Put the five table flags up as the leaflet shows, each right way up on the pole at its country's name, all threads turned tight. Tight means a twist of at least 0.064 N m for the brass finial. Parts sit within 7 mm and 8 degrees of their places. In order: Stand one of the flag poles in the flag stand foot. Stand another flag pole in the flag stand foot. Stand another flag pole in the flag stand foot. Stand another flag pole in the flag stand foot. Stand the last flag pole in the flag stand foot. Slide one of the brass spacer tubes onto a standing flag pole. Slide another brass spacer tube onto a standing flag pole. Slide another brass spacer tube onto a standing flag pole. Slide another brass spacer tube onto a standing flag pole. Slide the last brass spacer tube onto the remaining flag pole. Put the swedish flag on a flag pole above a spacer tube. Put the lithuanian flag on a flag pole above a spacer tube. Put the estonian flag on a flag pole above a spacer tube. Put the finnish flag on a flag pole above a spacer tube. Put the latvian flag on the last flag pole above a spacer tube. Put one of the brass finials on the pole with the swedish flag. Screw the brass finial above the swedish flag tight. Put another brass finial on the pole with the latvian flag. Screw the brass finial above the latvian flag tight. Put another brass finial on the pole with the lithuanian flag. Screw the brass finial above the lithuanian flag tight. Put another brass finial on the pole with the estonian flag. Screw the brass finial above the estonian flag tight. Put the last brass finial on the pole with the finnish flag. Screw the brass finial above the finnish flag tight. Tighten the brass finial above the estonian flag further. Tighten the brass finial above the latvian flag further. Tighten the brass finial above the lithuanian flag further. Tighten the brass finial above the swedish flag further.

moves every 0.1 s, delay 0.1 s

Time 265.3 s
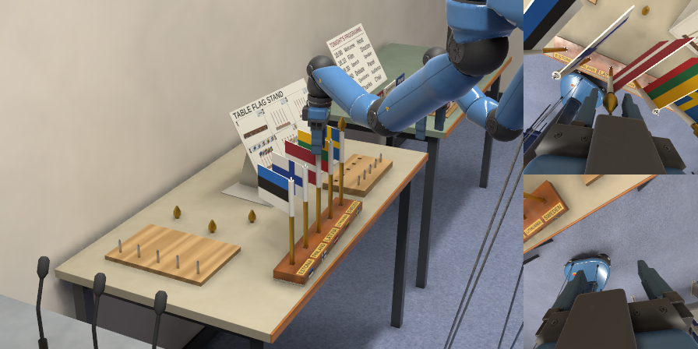C524 R631711805500600500569500573094e665678737 L543704756500600498514502599045e578654686

L500500499500453501500
L501499500499454501500
L501500500499454501500
L500500500500454502500
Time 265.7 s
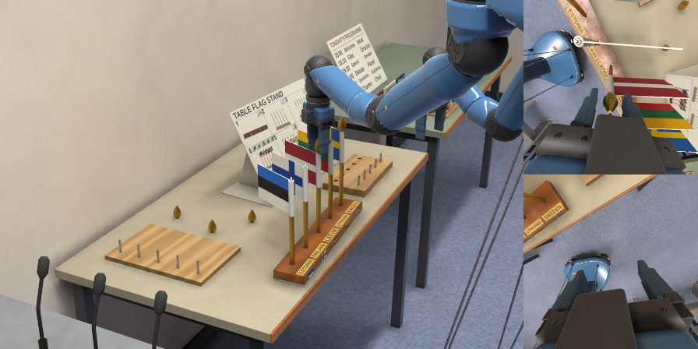C524 R631711805500600500569500573094e665678737 L543704756502600497446503584045e577653686

L500500500500454502500
L500500500499454501500
L500500500499464500460
L500499500500483500460
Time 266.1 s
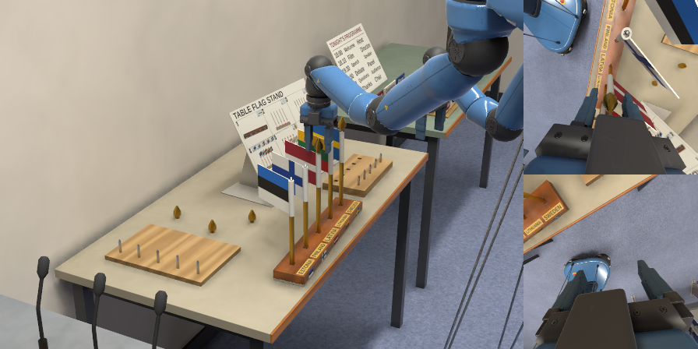C524 R631711805500600500569500573094e665678737 L543705756501600497404502530045e578653686

L500499500500496501460
L500499499500500500464
hold
hold
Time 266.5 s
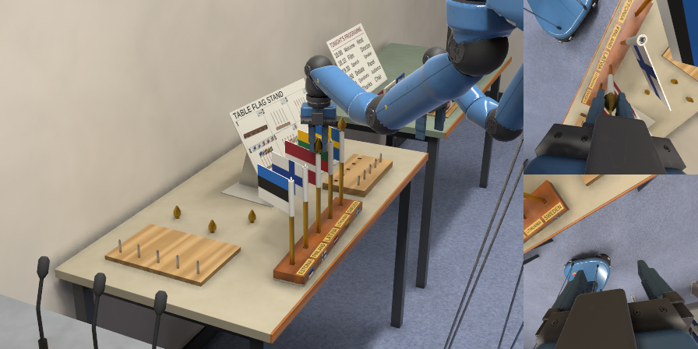C524 R631711805500600500569500573094e665678737 L543704756501600497401502515024e577653686

L501500500500513500500
L501500500501535499500
L500500500501550499500
L500500500501555499500
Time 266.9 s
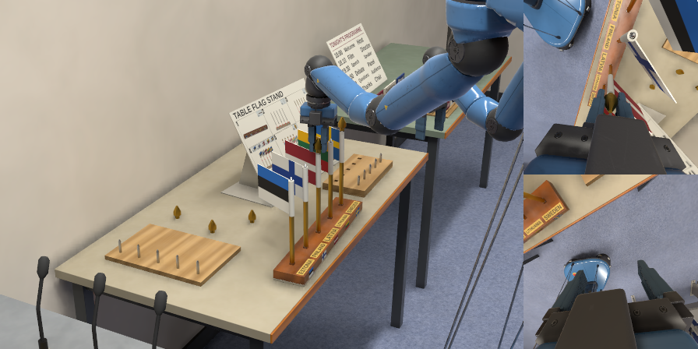C524 R631711805500600500569500573094e665678737 L543704756501600498408502539023e578653686

L500500500501555498500
L500500500500555498500
L500500499500555499500
L500499499501555499500
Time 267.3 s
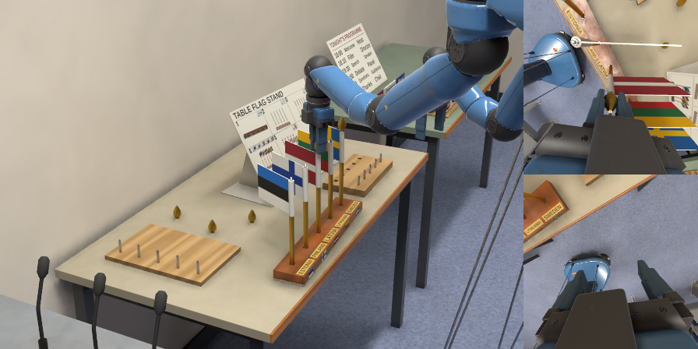C524 R631711805500600500569500573094e665678737 L543704756502600498467503594023e577653686

L500499499501555499500
L500500500500555499500
L500500500500555499500
L500499499500555499500
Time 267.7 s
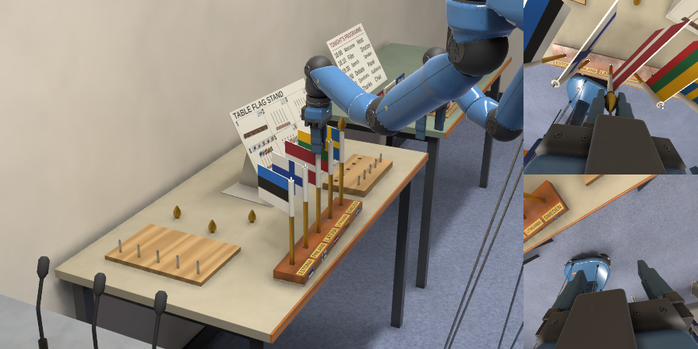C524 R631711805500600500569500573094e665678737 L543704756501600498548501588023e578654686

L500499499500555499500
L500500499500555499500
L500500499500555499500
L500500499501556499500
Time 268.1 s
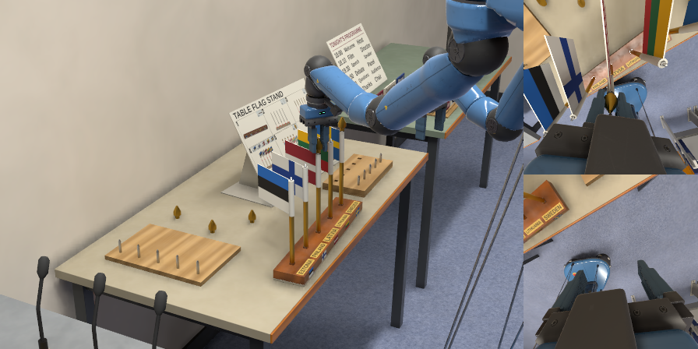C524 R631711805500600500569500573094e665678737 L543704756502600498597499523023e577653686

L500500500501556499500
L500500500501555499500
L500500500501555499500
L500499500501555499500
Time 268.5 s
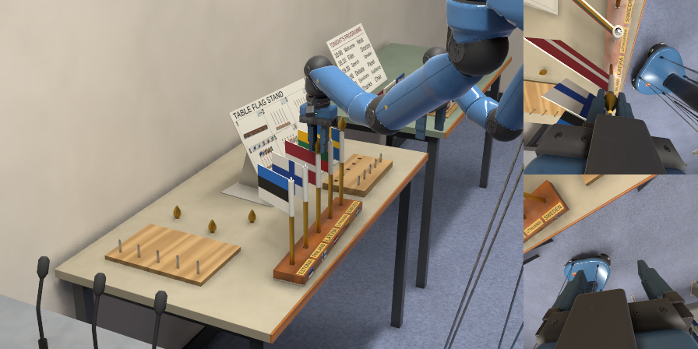C524 R631711805500600500569500573094e665678737 L543705756502600498582497443023e577653686

L500499500501555499500
L500500500501555499500
L500500500501555499500
L500500500501555499500
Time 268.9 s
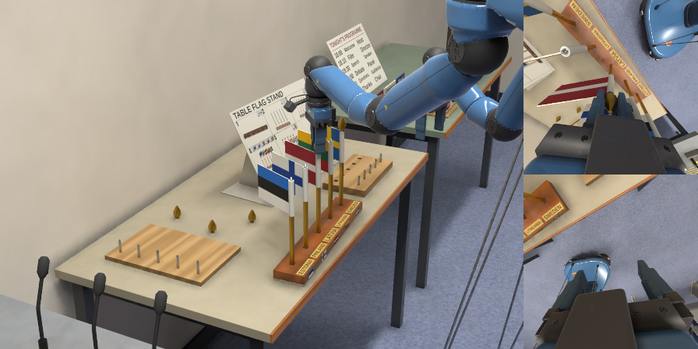C524 R631711805500600500569500573094e665678737 L543705756502600498512497401023e577653686

L500500500501555499500
L500500500501556499500
L500500500501543499500
L500500499500520500500
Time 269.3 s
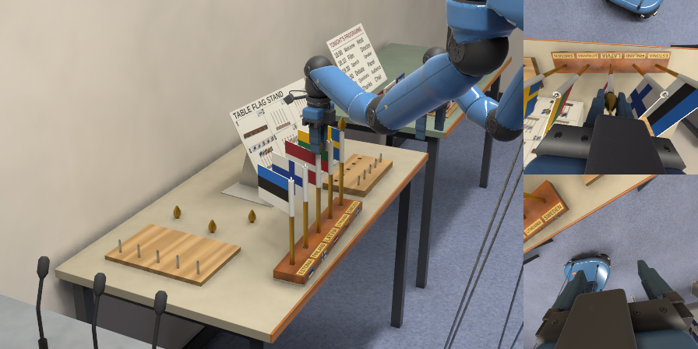C524 R631711805500600500569500573094e665678737 L543705756502600498434499425023e577653686

hold
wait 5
L500500499
hold
hold
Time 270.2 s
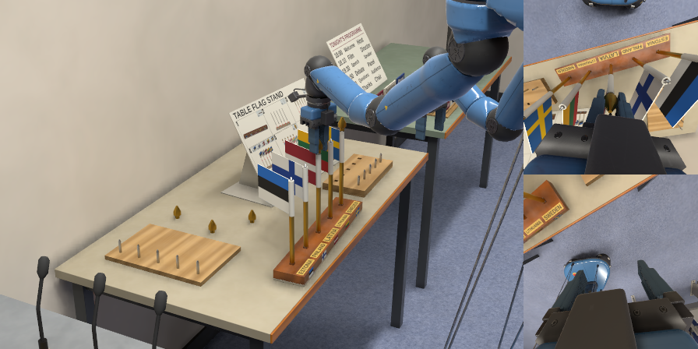C524 R631711805500600500569500573094e665678737 L543705756502600498422500438023e578654686

L500500499500500500522
hold
L500500500
hold
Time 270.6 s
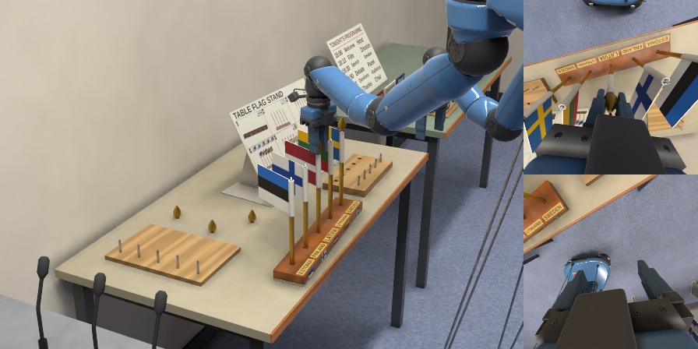C524 R631711805500600500569500573094e665678737 L543705756502600498422500438023e578654686

hold
hold
hold
hold
L500499500500488501500
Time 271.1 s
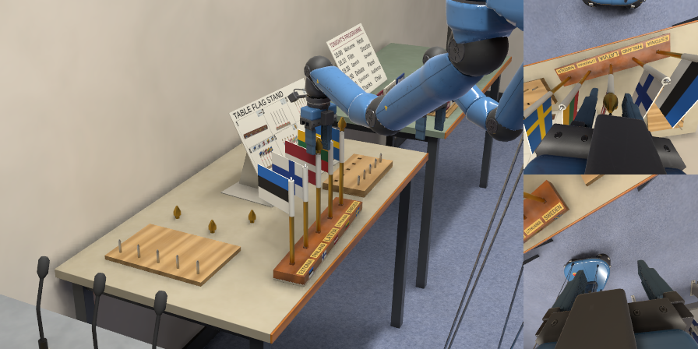C524 R631711805500600500569500573094e665678737 L543705756502600498422500438045e578654686

L500499500499466501500
L500500499499450501500
L500500499499445501500
L500500500499445502500
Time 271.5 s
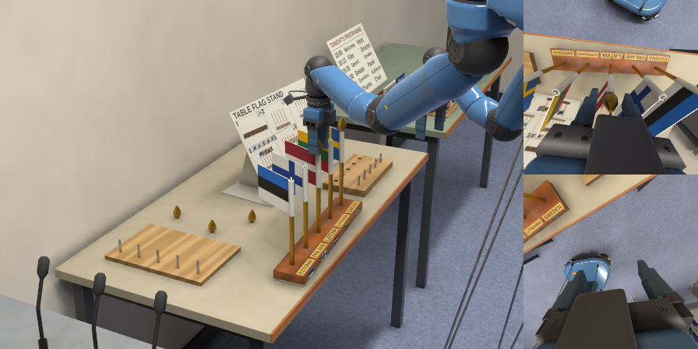C524 R631711805500600500569500573094e665678737 L543705756502600497456498410045e578653686

L500499500499445502500
L501499500500445501500
L500500500500445501500
L500500499499445501500
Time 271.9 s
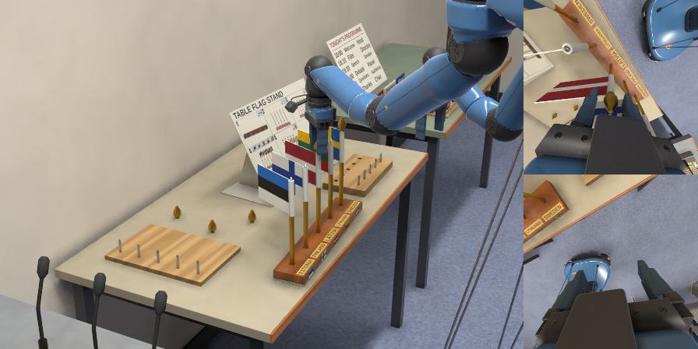C524 R631711805500600500569500573094e665678737 L543704756501600498538497407045e578654686

L500500499499445501500
L500500500499445502500
L500500500499445502500
L501499500499445501500
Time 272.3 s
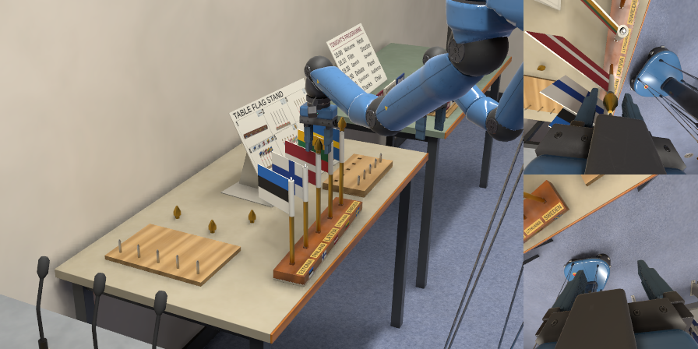C524 R631711805500600500569500573094e665678737 L543705756501600498594498467045e578654686

L500499500499445501500
L500500500499445501500
L500500500500444501500
L500499500500444502500
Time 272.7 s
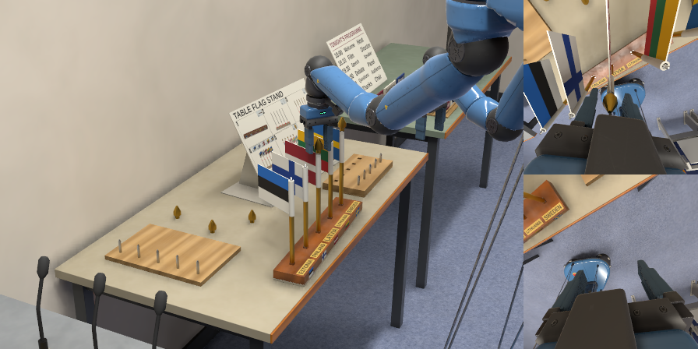C524 R631711805500600500569500573094e665678737 L543705756501600497588500548045e578653686

L500499499499445502500
L501500499499445501500
L500500500499445501500
L500500500500445501500
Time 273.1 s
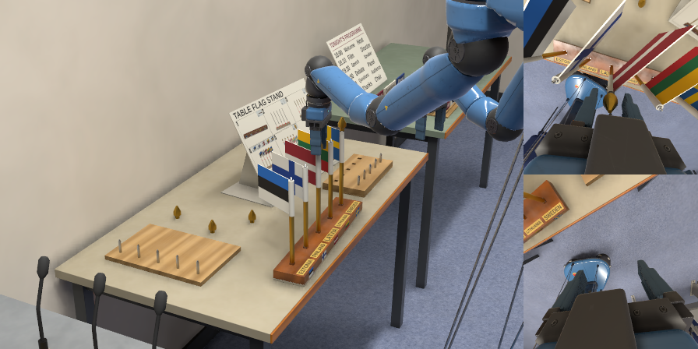C524 R631711805500600500569500573094e665678737 L543705756501600497522502597045e578654686

L500499500500445502500
L500500499499445501500
L500500500499445501500
L500500500499445502500
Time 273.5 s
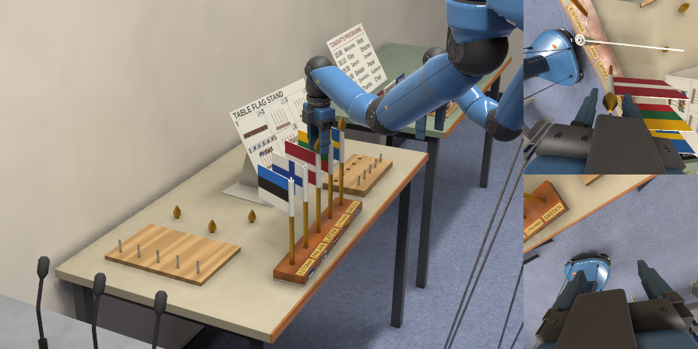C524 R631711805500600500569500573094e665678737 L543705756501600497443503582045e578654686

L501499500499445502500
L501499500500457501460
L500499500500480500460
L500500499500495500460
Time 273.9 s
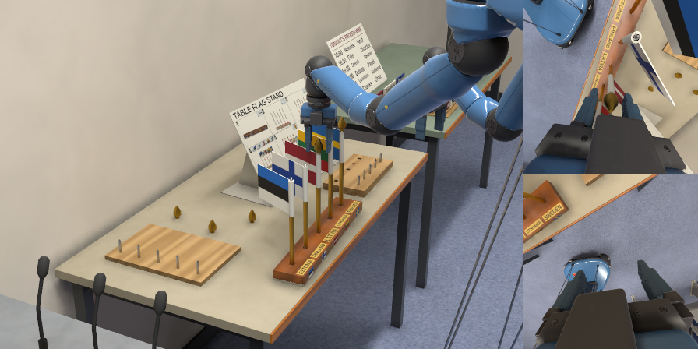C524 R631711805500600500569500573094e665678737 L543705756501600497403502525045e578654686

hold
hold
L500500500500500500467
hold
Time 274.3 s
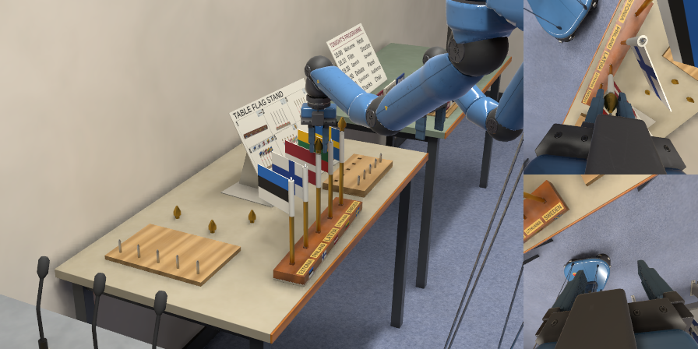C524 R631711805500600500569500573094e665678737 L543705756501600497401502515024e578654686

hold
L500500500500513500500
L500500500501535499500
L500500500501550499500
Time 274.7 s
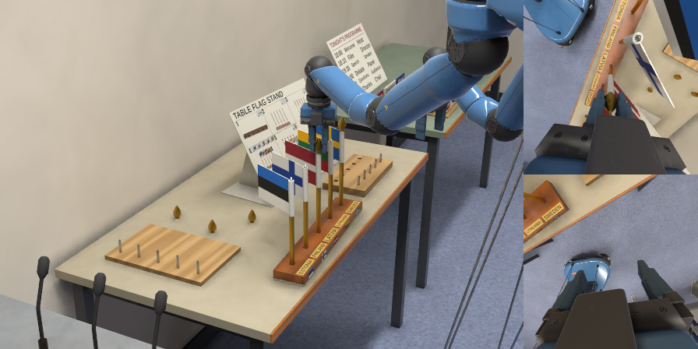C524 R631711805500600500569500573094e665678737 L543705756501600497405502530023e578653686

L500500500501554499500
L500500500501555499500
L500500499501555499500
L500500499500555499500
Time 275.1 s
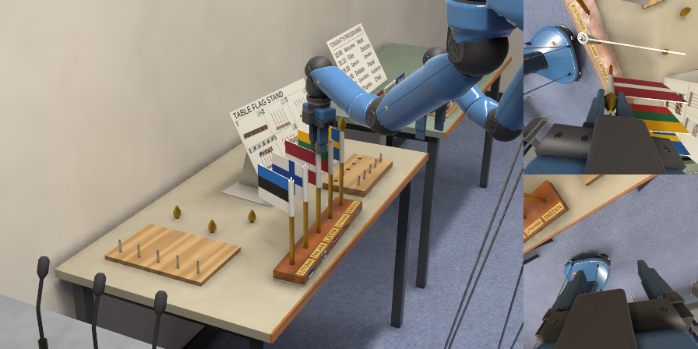C524 R631711805500600500569500573094e665678737 L543705756501600498457502590023e578654686

L500500500500555499500
L500500500500555498500
L500500499500556498500
L500500499501556499500
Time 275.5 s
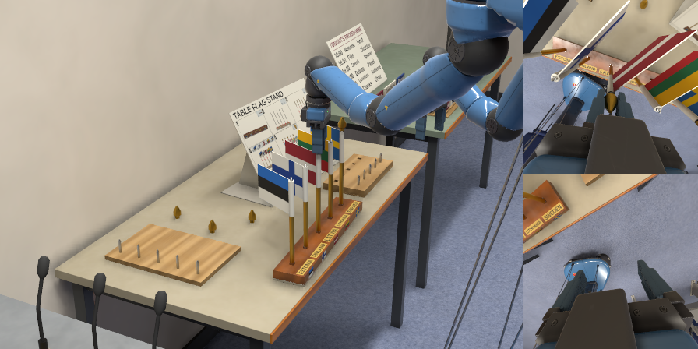C524 R631711805500600500569500573094e665678737 L543705756501600498538502592023e578654686

L500500499500555499500
L500500500500555499500
L500500500500555499500
L500500500501555499500
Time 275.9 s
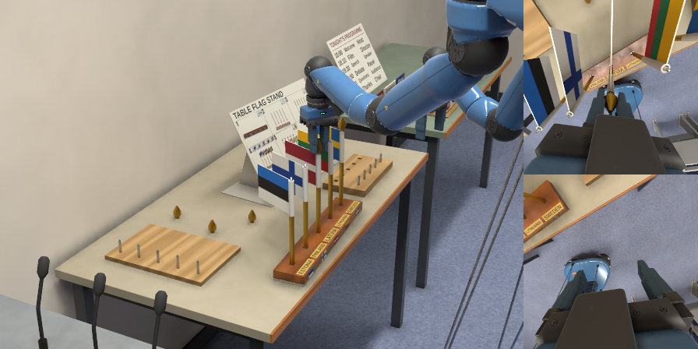C524 R631711805500600500569500573094e665678737 L543705756502600498594499533023e578654686

L500500499501555499500
L500500499500555499500
L500500500500555499500
L500500500501555499500
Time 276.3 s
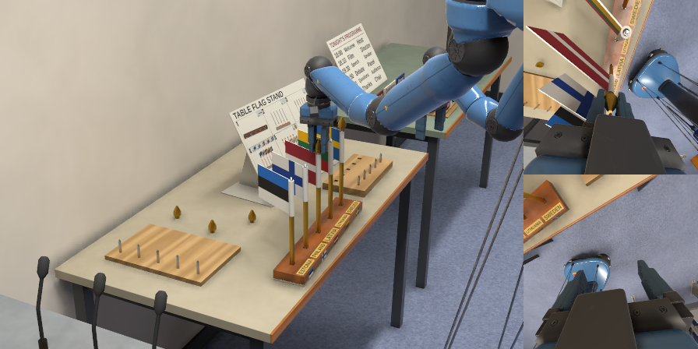C524 R631711805500600500569500573094e665678737 L543705756502600497588497452023e578654686

L500500500501556499500
L500500500501556499500
L500500500501555499500
L500500499501555499500
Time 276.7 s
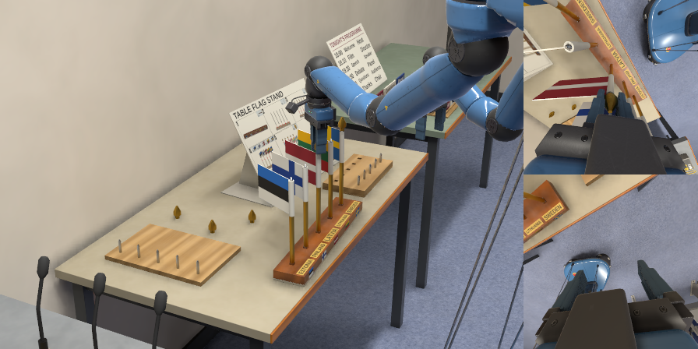C524 R631711805500600500569500573094e665678737 L543705756501600498522497403023e578654686

L500500499501555499500
L500500500500555499500
L500500500500555499500
L500500499500543499500
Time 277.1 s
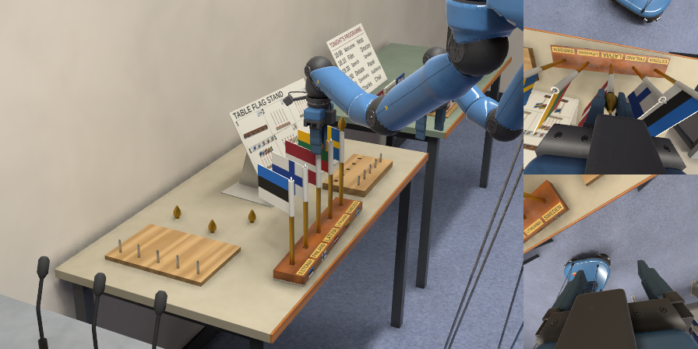C524 R631711805500600500569500573094e665678737 L543705756501600498442499418023e578654686

L500500499500521500500
hold
hold
L500500500500500500523
hold
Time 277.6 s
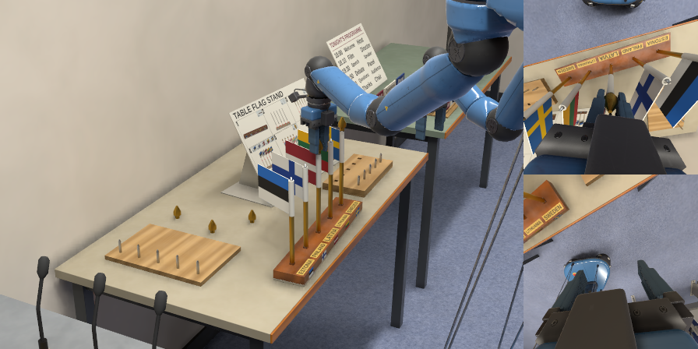C524 R631711805500600500569500573094e665678737 L543705756501600498421500438023e578654686

hold
hold
L500499500
hold
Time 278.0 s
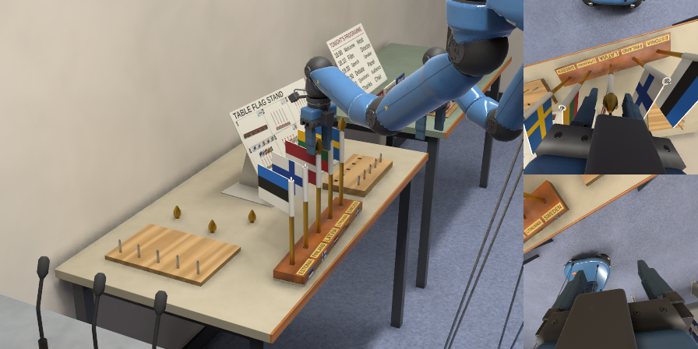C524 R631711805500600500569500573094e665678737 L543705756502600498421500438046e578654686

L500499499500496500500
L500499499499476501500
L500500500499456501500
L500500500499447501500
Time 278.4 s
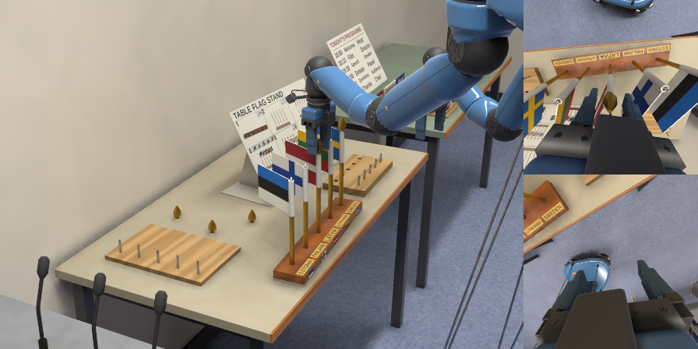C524 R631711805500600500569500573094e665678737 L543705756501600497439499421046e578654686

L500500500499445501500
L500499500499445502500
L500499500499445502500
L500500499500445502500
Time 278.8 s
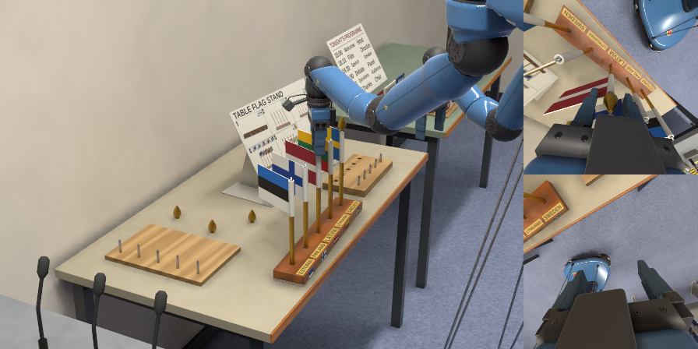C524 R631711805500600500569500573094e665678737 L543705756501600497518497402046e578653686

L500500499500445501500
L500500500499445501500
L500499500499445501500
L501499500499445501500
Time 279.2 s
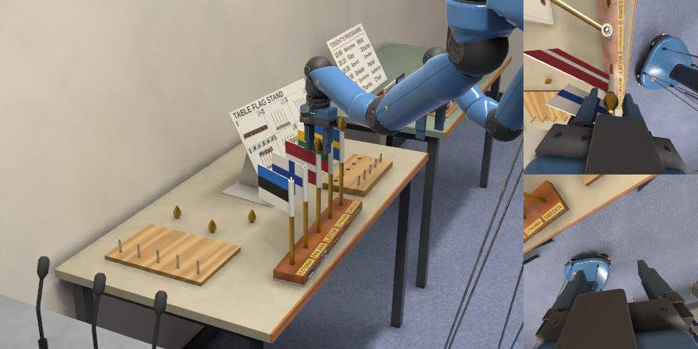C524 R631711805500600500569500573094e665678737 L543705756501600497585498448046e578654686

L500500500499445501500
L500500500499445502500
L500500499499444502500
L501499499500444501500
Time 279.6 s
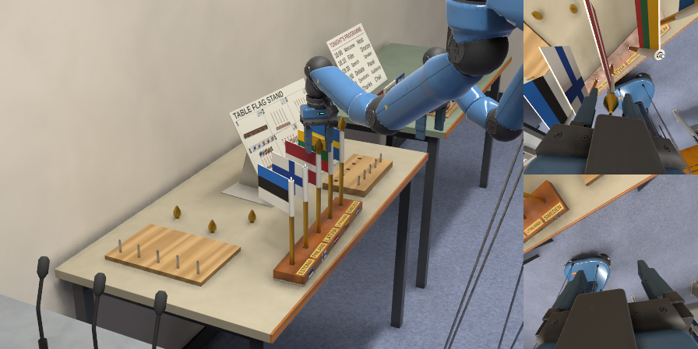C524 R631711805500600500569500573094e665678737 L543705756501600497596500528046e578653686

L500499500500445501500
L500500500499445501500
L500500500499445501500
L500500500499445501500
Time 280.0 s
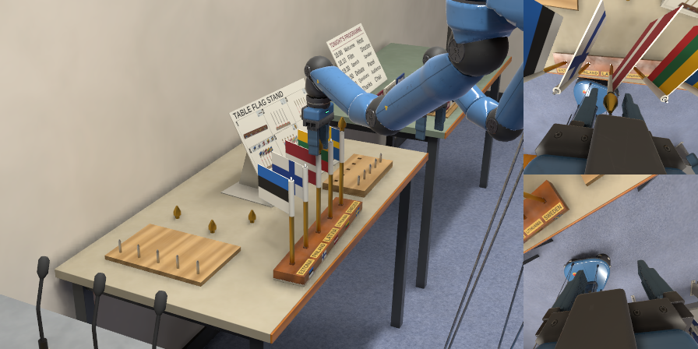C524 R631711805500600500569500573094e665678737 L543705756501600497543502591046e578654686

L500499500499445502500
L500499499499445502500
L501500499500445501500
L500500500500445501500
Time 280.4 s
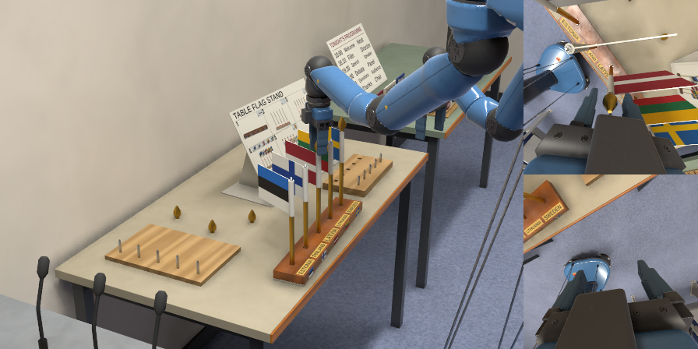C524 R631711805500600500569500573094e665678737 L543705756501600497461503592046e578653686

L500500500499445502500
L500500500499445502500
L501500500499449501460
L500499500500468501460
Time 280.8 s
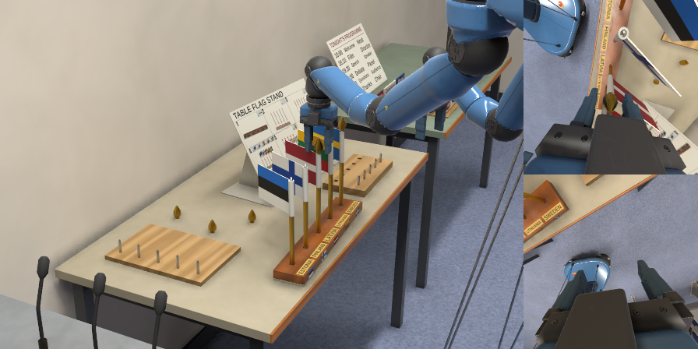C524 R631711805500600500569500573094e665678737 L543705756501600497406502533046e578654686

L500499500500489500460
L500500499500498500460
hold
hold
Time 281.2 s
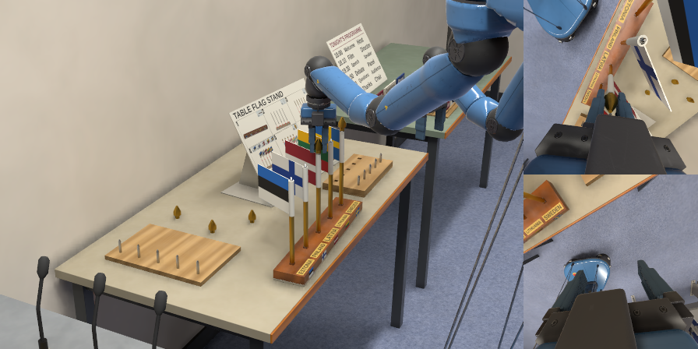C524 R631711805500600500569500573094e665678737 L543705756501600497401502514023e578653686

L500500500500504500500
L500500500500524500500
L500500500501544499500
L500500500501553499500
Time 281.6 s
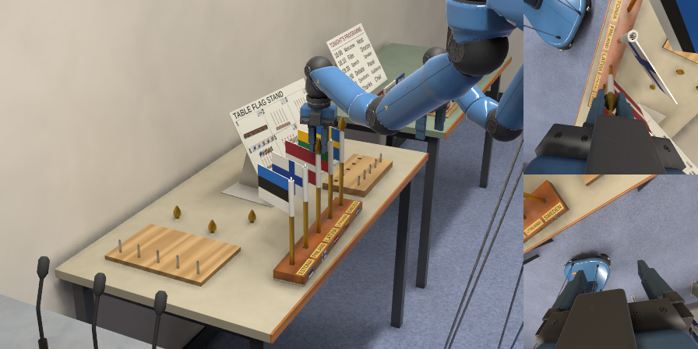C524 R631711805500600500569500573094e665678737 L543705756501600497408502539023e578654686

L500500500501555499500
L500500500501556499500
L500500499501555499500
L500500499500555499500
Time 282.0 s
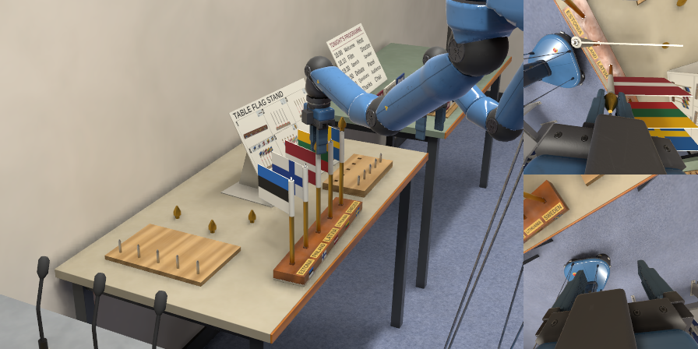C524 R631711805500600500569500573094e665678737 L543705756501600498467502594023e578654686

L500500500500555499500
L500500500500555499500
L500500499500555499500
L500500499500555499500
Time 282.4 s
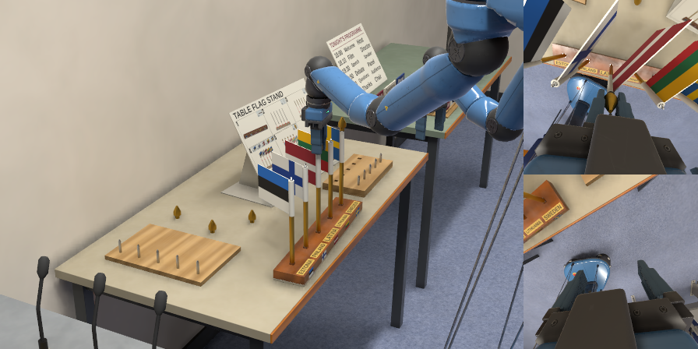C524 R631711805500600500569500573094e665678737 L543705756501600498548501588023e578654686

L500500499500555499500
L500500499500556499500
L500500499500556499500
L500500500500555499500
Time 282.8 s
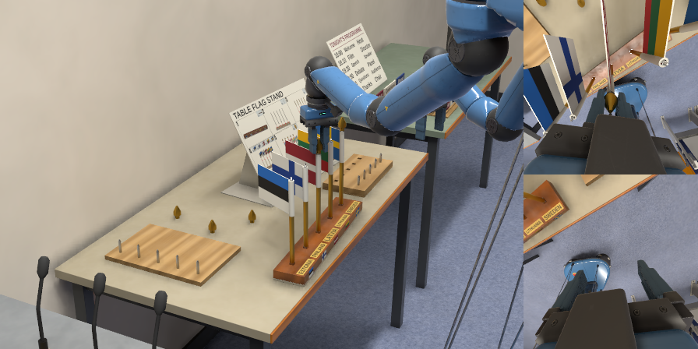C524 R631711805500600500569500573094e665678737 L543705756502600498597499522023e578654686

L500500500500555499500
L500500500501555499500
L500500499501555499500
L500500499501555499500
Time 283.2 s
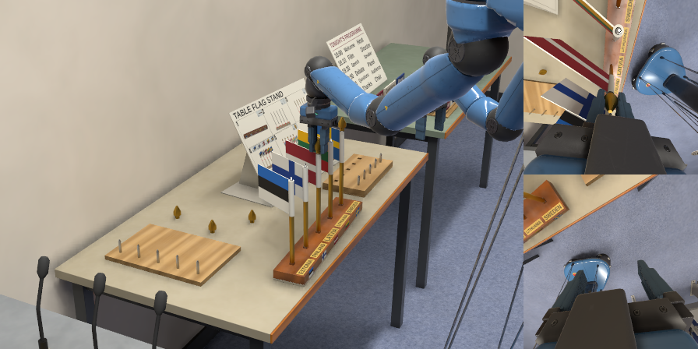C524 R631711805500600500569500573094e665678737 L543705756502600498582497443023e578654686

L500500500501555499500
L500500500500556499500
L500500500500556499500
L500500500501555499500
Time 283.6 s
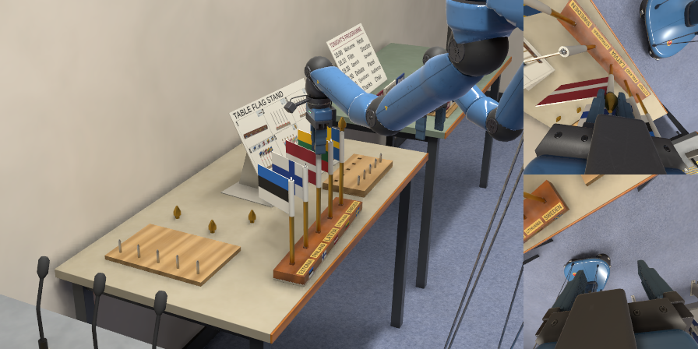C524 R631711805500600500569500573094e665678737 L543705756502600498512498401023e578654686

L500500499501555499500
L500500499500555499500
L500500500500551499500
L500500500500532499500
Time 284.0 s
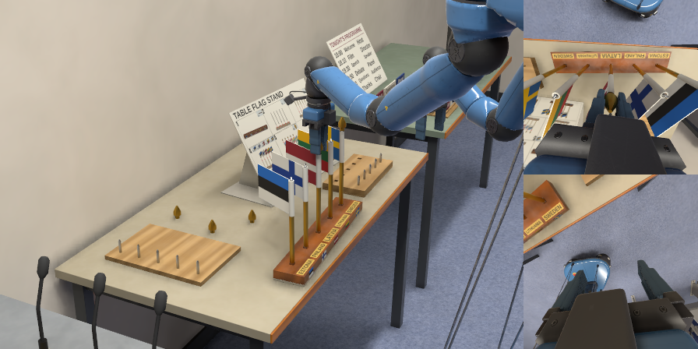C524 R631711805500600500569500573094e665678737 L543705756502600498435499424023e578654686

L500499499500511500500
hold
hold
hold
hold
